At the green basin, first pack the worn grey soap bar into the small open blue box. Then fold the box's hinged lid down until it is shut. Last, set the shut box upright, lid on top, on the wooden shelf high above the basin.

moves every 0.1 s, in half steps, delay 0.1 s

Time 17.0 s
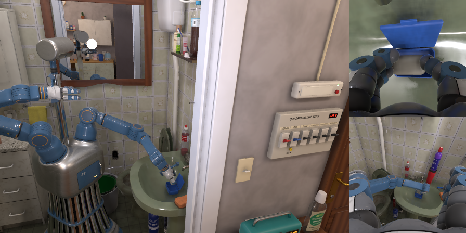C522 R374582532583507556556496417115t500428616i515570617m485570617e257606501 L505729560545584530531517406034t500529616i515479616m484465618e439673608

hold
L498500500
L498512500500502500500
L498524498
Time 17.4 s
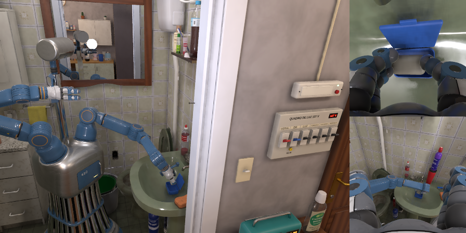C522 R374582532583507556556496417115t500428616i515570617m485570617e257606501 L505729560545584530531517406035t500529616i515478617m484466618e439673608

L498530498
L498530498500502500500
L498528500
L500524500
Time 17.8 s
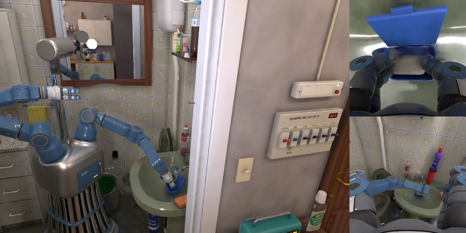C522 R374582532583507556556496417115t500428616i515570617m485570617e257606501 L505736560545584530529518406035t500529616i515478617m484466618e438676607

L500522500e494518494
L498518500
L498510502
hold
